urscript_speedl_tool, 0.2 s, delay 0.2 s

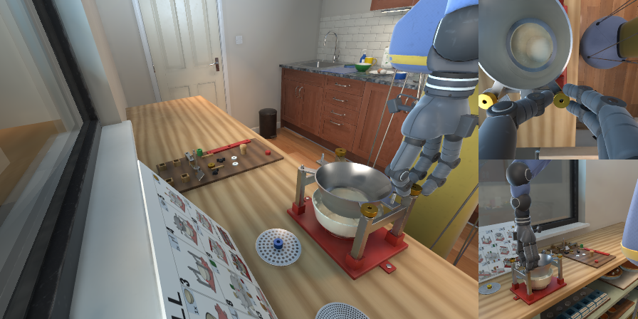R 320 283 363, 0 100 1, 93 0 36, 17, tips 0 -19 175, 15 17 177, -15 24 178. Base. Camera 455, -3 49 87, 100 6 0

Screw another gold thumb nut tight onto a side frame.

speedl(in_tool([-0.006, 0.002, 0.001, 0.00, 0.00, -1.54]), a=5)
rq_move(215)
set_thumb([0.000, 0.000, 0.000])
set_index([0.000, 0.005, -0.004])
set_middle([0.000, 0.000, 0.000])
set_base([0.000, 0.000, 0.00])
